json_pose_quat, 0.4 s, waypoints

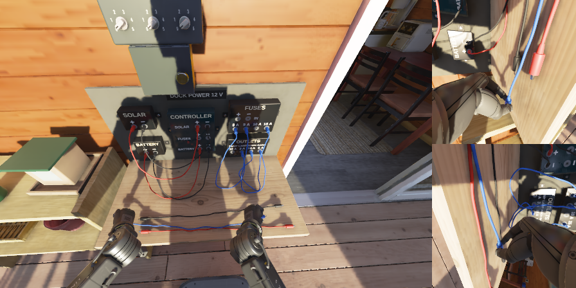R 347 -184 24, 13 -69 -72, 98 19 0, 2, tips 13 30 104, 13 51 105, 6 38 53, -8 35 47, -18 34 43. L 354 338 28, 8 69 -72, -99 12 0, 1, tips 13 -31 104, 14 -50 106, 6 -38 52, -9 -36 47, -18 -35 43. Base. Camera 132 -3 654, 70 -4 -71, -6 -100 0
{"right": {"position": [0.347, -0.184, 0.024], "rotation": [0.290, 0.589, 0.715, -0.240], "gripper": 0.002, "thumb": [0.013, 0.030, 0.104], "index": [0.013, 0.051, 0.105], "middle": [0.006, 0.038, 0.053], "ring": [-0.008, 0.035, 0.047], "little": [-0.018, 0.034, 0.043]}, "left": {"position": [0.354, 0.338, 0.028], "rotation": [0.279, -0.617, 0.693, 0.249], "gripper": 0.001, "thumb": [0.013, -0.031, 0.104], "index": [0.014, -0.050, 0.106], "middle": [0.006, -0.038, 0.052], "ring": [-0.009, -0.036, 0.047], "little": [-0.018, -0.035, 0.043]}, "base": [0.000, 0.000, 0.000]}

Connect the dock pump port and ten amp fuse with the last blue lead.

{"right": {"position": [0.374, -0.184, 0.087], "rotation": [0.326, 0.453, 0.809, -0.184], "gripper": 0.000, "thumb": [0.014, 0.044, 0.100], "index": [0.016, 0.037, 0.100], "middle": [0.006, 0.037, 0.053], "ring": [-0.009, 0.036, 0.046], "little": [-0.018, 0.034, 0.044]}, "left": {"position": [0.411, 0.326, 0.123], "rotation": [0.310, -0.511, 0.775, 0.206], "gripper": 0.000, "thumb": [0.015, -0.042, 0.100], "index": [0.015, -0.036, 0.101], "little": [-0.018, -0.035, 0.042]}}
